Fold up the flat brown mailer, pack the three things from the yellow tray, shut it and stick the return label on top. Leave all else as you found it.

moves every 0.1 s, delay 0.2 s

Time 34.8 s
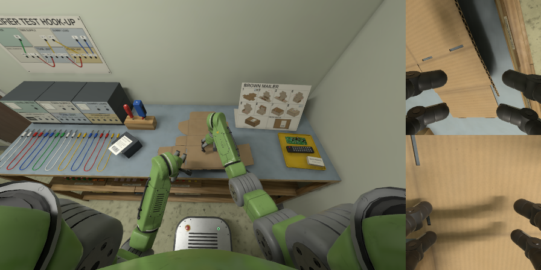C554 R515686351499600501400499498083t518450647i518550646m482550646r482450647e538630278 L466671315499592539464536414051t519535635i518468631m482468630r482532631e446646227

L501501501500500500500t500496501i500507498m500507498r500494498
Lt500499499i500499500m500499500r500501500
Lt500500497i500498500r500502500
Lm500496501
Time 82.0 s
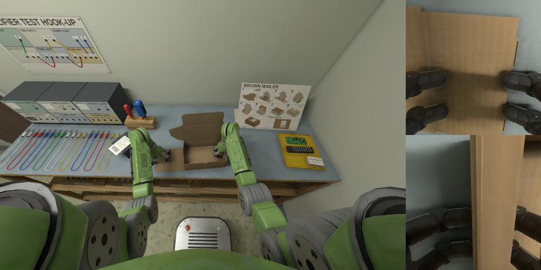C554 R531696346497600500401497490005t518493628i518514627m482514630r482493627e545632270 L438694337518598502402518490048t518532631i518468631m482468631r482538631e446644262

L528453501r500476495
L530462501r500473494
L527473501499501498500r500477494
L522478502r500498500
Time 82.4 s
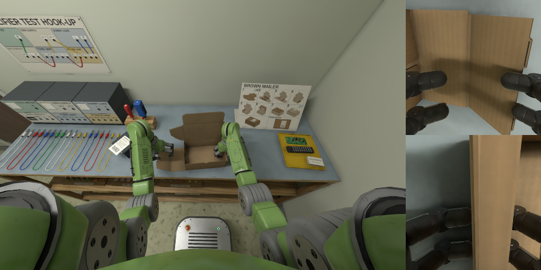C554 R532696346497600500400497490005t518493628i518514627m482513630r482493627e545632270 L448678338522597503403523490048t518532631i518468631m482468631r482543632e447641264

L520479502r500506503
L522481501r500509503
L525483501r500506502
L527485502
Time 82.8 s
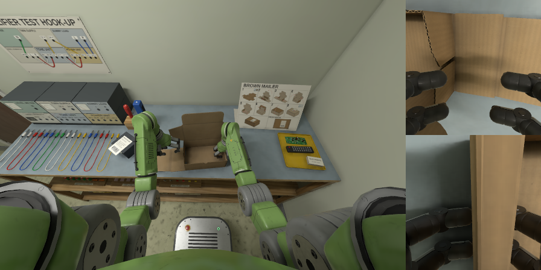C554 R531696346497600500401497490005t518493628i518514627m482514630r482493627e544632270 L457668339524597502403524491048t518532631i518468631m482468631r482526629e448636266

L528486503
L537489503
Ri499487495m499476489 L547492504
Ri499487495m499476489 L551498504
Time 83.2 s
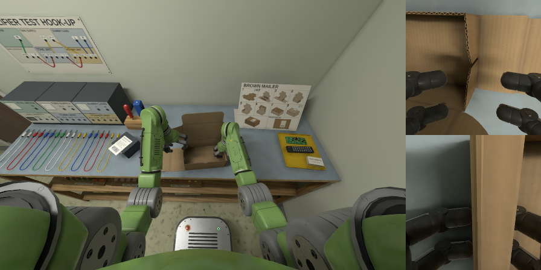C554 R531696346497600500401497490005t518493628i518514627m482514630r482493627e544632270 L468661340524597502403524491048t518532631i518468631m482468631r482532631e451632268

Ri499487495m499476489 L548505504
Ri499487495m499476489r499525470 L537512503
Ri499487495m499476489r499525470 L525515502
Ri499487495m499476489r499525470 L515517500
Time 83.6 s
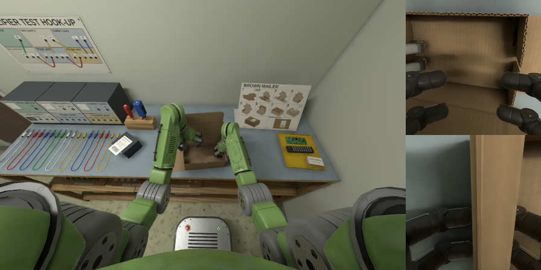C554 R531696346497600500401497490005t518493628i518514627m482514630r482493627e544632270 L487661342523597502403523491048t518532631i518468631m482468631r482532631e458633273

Ri499487495m499476489r499525470 L510518500
Ri499487495m499476489r499525470 L506516500
Ri499487495m499476489r499525470 L501510499
Ri499487495m499476489r499525470 L486490497501500499500
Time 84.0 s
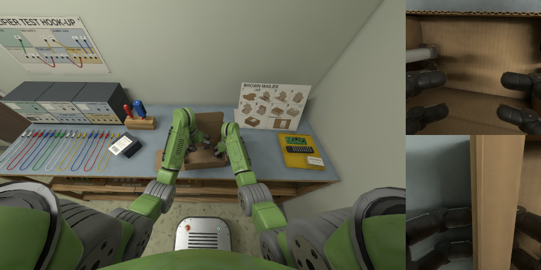C554 R531696346497600500401497490005t518493628i518514627m482514630r482493627e544632270 L496668342524597502403524491048t518532631i518468631m482468631r482532631e460637273

Ri499487495m499476490r499525470 L471469496501500497500
Ri499487495m499476489r499525470 L460460496500500497500
Ri499487495m499476489r499525470 L455464496500500497500
Ri499487495m499476489r499525470 L451472495500500497500
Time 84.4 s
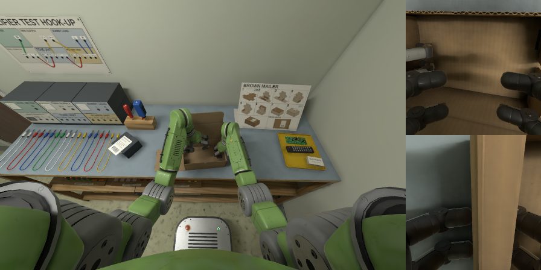C554 R531696346497600500401497490005t518493628i518514628m482514630r482493627e544632270 L491665342525597503404526491048t518532631i518468631m482468631r482532631e458637272

Ri499487495m499476489r499525470 L447479494
Ri499487495m499476489r499525470 L444487494499500498500
Ri498487495m499476489r499525470 L443495494500500498500
Ri498487495m498476489r499525470 L444506494500500498500
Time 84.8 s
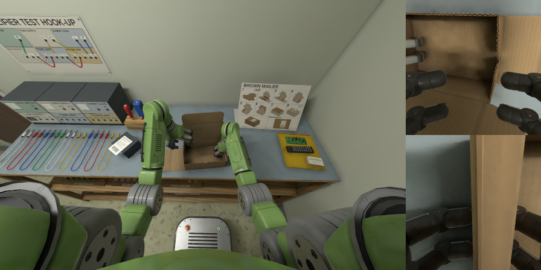C554 R531696346497600500401497490005t518493628i518514628m482514630r482493627e544632270 L472653340530595503405530491048t518532631i518468631m482468631r482532631e451626268

Ri498487495m498476489r499525470 L446516494500500498500
Ri498487495m498476489r499525470 L450527494500500498500
Ri498487495m498476489r499525470 L454533494500500498500
Ri498487495m498476489r499525470 L456537495500500498500
